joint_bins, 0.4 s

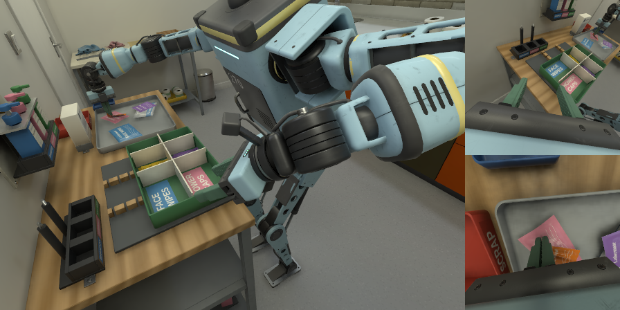R joints 100 50 -87 36 -90 78 66, 569 -594 843, 0 -1 -100, -99 -16 0, 2. L joints 81 117 -68 135 -37 31 -59, 359 364 1046, 55 -61 -57, -73 -68 2, 60. Torso joints 433. Base. Camera 440 701 1352, -29 -75 -59, -90 42 -9

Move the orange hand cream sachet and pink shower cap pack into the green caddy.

130 129 128 131 127 129 129 0 128 128 128 128 128 128 128 139 128 128 128 128
